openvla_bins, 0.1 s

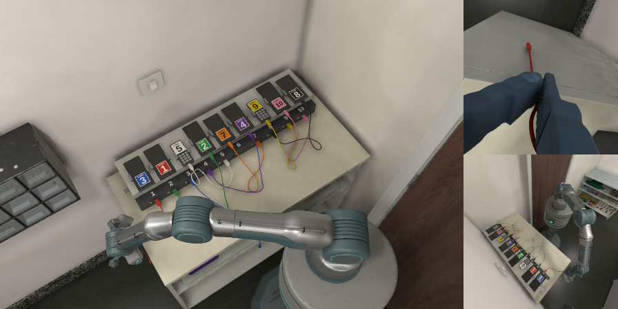R -353 357 1610, 4 30 95, -55 -79 27, 1. Base. Camera 2403, -3 -48 -88

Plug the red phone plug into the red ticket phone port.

131 118 119 125 122 119 0 128 128 128
